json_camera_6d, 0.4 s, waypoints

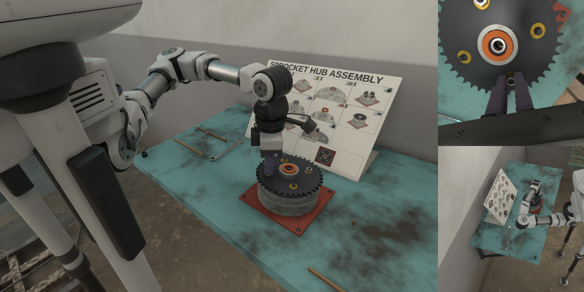R 129 56 615, 9 83 55, -12 56 -82, 12. Base. Camera 500, -9 -83 -55
{"arm": {"position": [0.129, 0.056, 0.615], "rotation": [0.989, -0.008, -0.147, -0.117, 0.557, -0.822], "gripper": 0.012}, "base": [0.000, 0.000, 0.000]}

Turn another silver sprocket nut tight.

{"arm": {"position": [0.129, 0.057, 0.615], "rotation": [0.512, 0.441, -0.737, -0.854, 0.349, -0.384], "gripper": 0.000}, "base": [0.000, 0.000, 0.000]}
